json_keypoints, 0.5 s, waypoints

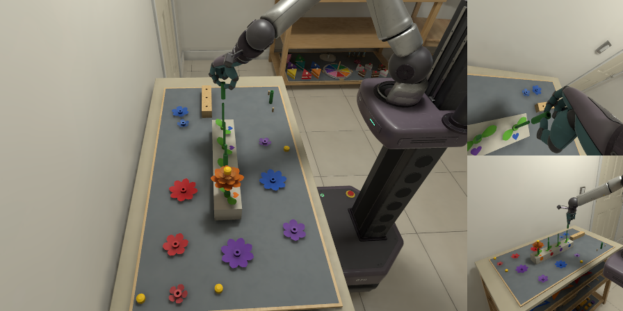R 612 -63 233, 0 -2 -100, 76 -65 1, 3, tips 18 33 106, 19 59 108, 7 44 67, -10 41 60, -21 41 54. Base. Camera 646 812 819, -6 -69 -72, -100 6 2
{"arm": {"points": [611.9, -61.0, 353.5, 603.1, -55.3, 233.3, 620.8, -70.3, 233.6], "thumb": [17.8, 33.1, 106.4], "index": [18.6, 58.9, 107.9], "middle": [6.7, 43.6, 67.4], "ring": [-9.7, 41.1, 60.1], "little": [-21.3, 40.7, 54.1]}, "base": [0.0, 0.0, 0.000]}

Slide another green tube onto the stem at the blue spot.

{"arm": {"points": [611.8, -52.8, 342.7, 604.9, -50.3, 222.4, 620.8, -63.9, 223.1], "thumb": [17.5, 34.2, 105.8], "index": [19.1, 56.0, 106.3], "middle": [6.7, 43.6, 67.5], "ring": [-9.8, 41.1, 59.4], "little": [-20.9, 40.8, 53.5]}, "base": [-0.1, 0.1, 0.000]}
